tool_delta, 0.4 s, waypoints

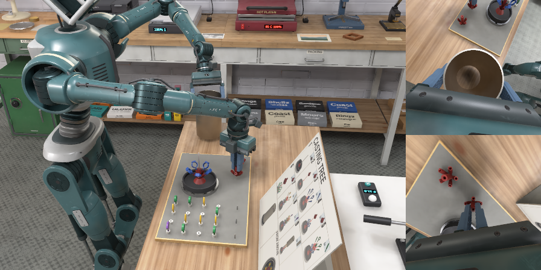R 94 803 1118, 0 100 0, 77 0 -64, 10. L 5 718 1412, 7 83 -56, -99 0 -14, 99. Base. Camera 866, -1 52 85, 100 2 0

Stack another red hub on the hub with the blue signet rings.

R416444391500500486497 L502501497500500500487 B500500500
